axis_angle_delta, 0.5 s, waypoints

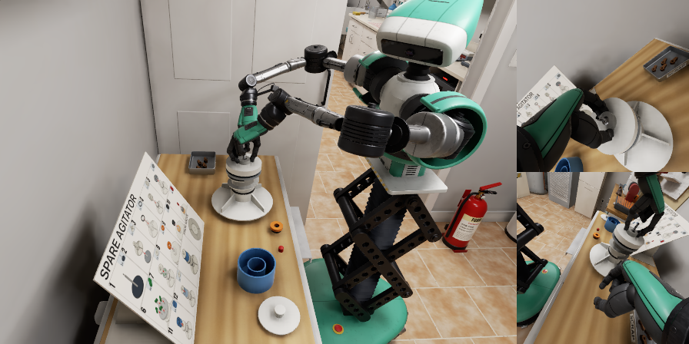R 450 -190 139, -21 4 -98, 17 99 0, 8, tips 15 30 124, 15 63 125, 6 43 74, -10 40 66, -22 39 60. L 510 23 198, 1 3 -100, -100 -1 -1, 30, tips 15 -22 125, 24 -68 125, 6 -67 125, -10 -43 56, -22 -42 51. Base. Camera 570 923 751, -10 -83 -56, -99 8 6

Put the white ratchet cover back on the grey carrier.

right position: 0.0 0.0 0.0; gripper: 0.8; thumb: 0.0 0.0 0.0; index: -0.1 0.0 0.0; middle: 0.0 0.0 0.0; ring: 0.0 0.0 0.0; little: 0.0 0.0 0.0
left position: 0.0 0.0 -0.7; rotation: -0.54 -0.80 -0.25 0.1; gripper: 3.6; thumb: 0.0 0.4 0.0; index: 0.0 -0.3 0.0; middle: 0.0 -0.4 0.0; ring: 0.0 0.0 0.0; little: 0.1 0.1 0.0
